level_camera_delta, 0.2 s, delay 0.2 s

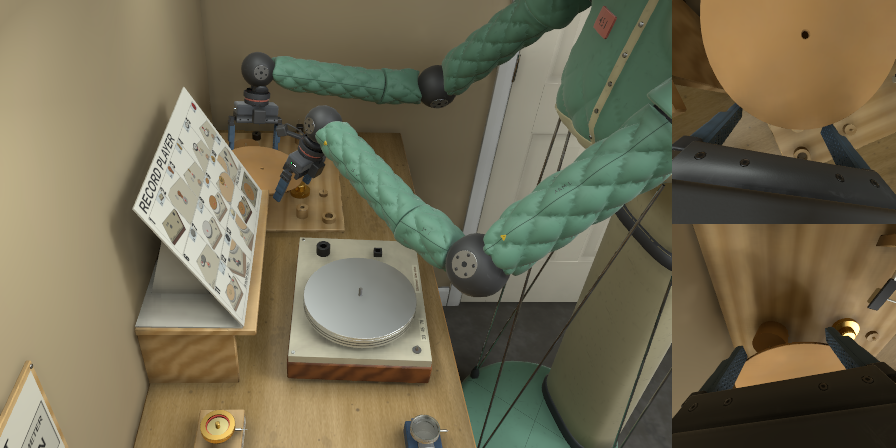R -192 839 1389, -8 96 -25, 93 16 32, 110. L -77 857 1233, -35 93 11, 56 11 82, 110. Base. Camera 1790, 2 62 79, 100 -4 0

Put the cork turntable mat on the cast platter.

R569481480498499499500 L561476489501502502500 B500500500
